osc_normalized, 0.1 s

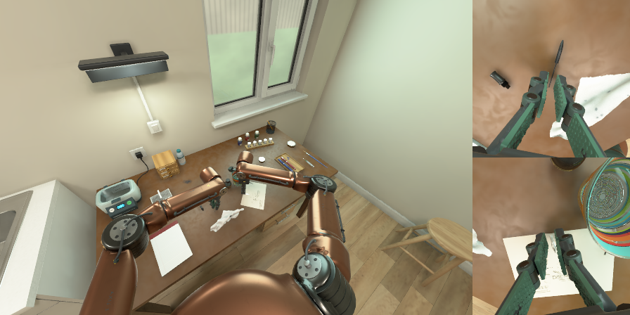R 586 -380 792, 0 0 -100, 80 -60 0, 14. L 584 -183 790, 0 0 -100, -81 -58 0, 12. Camera 135 -44 1625, 61 -38 -70, -53 -85 0

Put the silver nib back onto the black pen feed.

[-0.003, -0.002, -0.014, 0.000, 0.001, -0.007, 0.79, -0.002, 0.000, -0.014, 0.000, 0.000, 0.005, 0.82]
